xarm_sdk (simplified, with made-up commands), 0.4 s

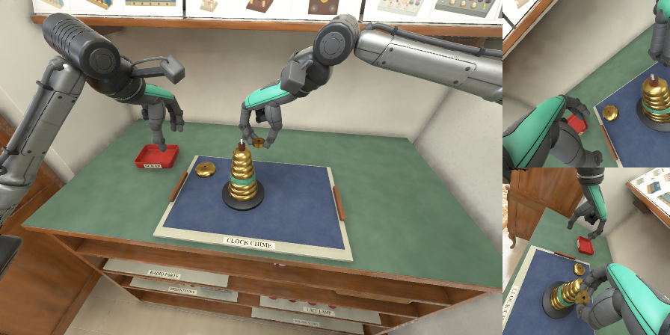R 519 -43 236, 0 0 -100, 56 83 0, 20, tips 15 30 124, 24 66 125, 6 63 124, -10 42 56, -22 42 51. L 554 161 230, 0 2 -100, -99 16 1, 64, tips 15 -7 125, 24 -85 126, 6 -86 125, -10 -40 66, -21 -39 60. Base. Camera 163 -5 483, 73 -4 -68, -5 -100 1
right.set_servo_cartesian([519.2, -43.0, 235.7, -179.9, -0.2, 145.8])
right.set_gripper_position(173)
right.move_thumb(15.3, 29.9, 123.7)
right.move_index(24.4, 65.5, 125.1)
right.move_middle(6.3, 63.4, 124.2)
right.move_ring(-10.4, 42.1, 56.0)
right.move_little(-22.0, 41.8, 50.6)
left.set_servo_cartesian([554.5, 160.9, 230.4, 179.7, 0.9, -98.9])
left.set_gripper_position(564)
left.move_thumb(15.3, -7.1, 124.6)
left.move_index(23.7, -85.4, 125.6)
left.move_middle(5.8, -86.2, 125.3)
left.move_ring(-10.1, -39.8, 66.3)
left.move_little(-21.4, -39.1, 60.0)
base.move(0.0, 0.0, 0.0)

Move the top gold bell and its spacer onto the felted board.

right.set_servo_cartesian([503.7, -59.1, 199.2, -179.5, -0.2, 130.0])
right.set_gripper_position(43)
right.move_thumb(16.9, 45.7, 119.0)
right.move_index(22.7, 55.6, 122.2)
right.move_middle(6.0, 57.5, 121.6)
right.move_ring(-10.6, 42.3, 55.8)
right.move_little(-21.5, 41.8, 50.5)
left.set_servo_cartesian([565.6, 78.3, 229.1, 180.0, 0.4, -104.3])
left.set_gripper_position(483)
left.move_thumb(15.3, -10.8, 124.7)
left.move_index(23.7, -82.5, 125.6)
left.move_middle(5.9, -83.3, 125.3)
left.move_ring(-10.1, -40.8, 66.3)
left.move_little(-21.4, -39.1, 58.5)
base.move(-0.1, 0.1, 0.0)
